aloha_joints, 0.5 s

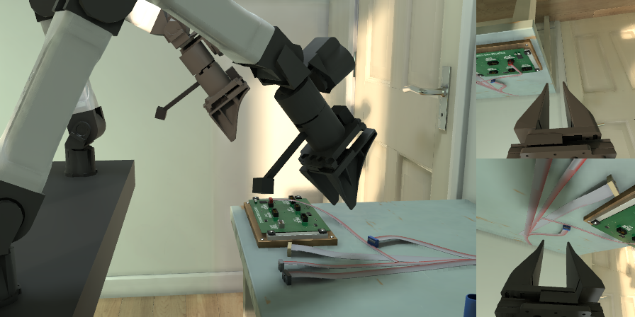R joints 25 27 94 19 93 -3, 522 -101 102, 60 21 -77, -42 90 -8, 37. L joints 7 -12 128 27 93 5, 381 265 143, 61 -2 -79, 2 100 -1, 23. Camera 286 -923 348, 9 97 -21, 100 -9 0
[0.126, -0.216, 2.242, 0.464, 1.625, 0.086, 0.31, 0.431, 0.480, 1.636, 0.339, 1.630, -0.055, 0.49]

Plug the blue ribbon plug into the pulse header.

[0.126, -0.216, 2.243, 0.464, 1.625, 0.086, 0.30, 0.468, 0.764, 1.340, 0.292, 1.647, 0.107, 0.50]
